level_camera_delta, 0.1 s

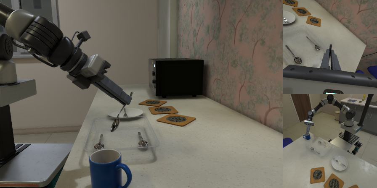R -50 138 634, 65 64 41, 67 -23 -71, 7. Camera 349, 0 19 98, 100 2 0

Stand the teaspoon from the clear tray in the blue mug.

R491487443522510491493
